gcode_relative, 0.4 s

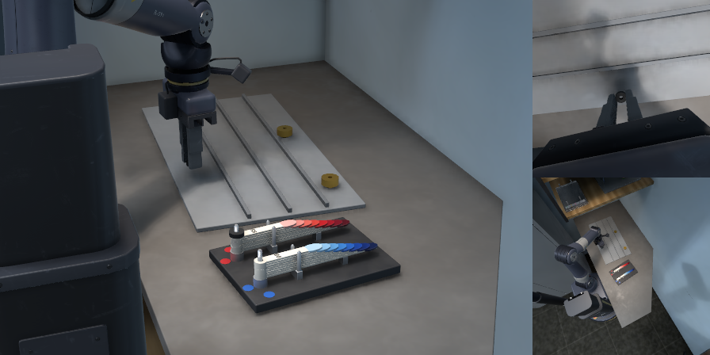R 310 -252 820, 0 0 -100, -99 -14 0, 18. Base. Camera -954 25 1402, 86 -27 -43, -31 -95 -1

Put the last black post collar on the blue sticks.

G91 G1 X-66.1 Y-0.5 Z25.9 A0.0 B0.0 C0.0 S0.0
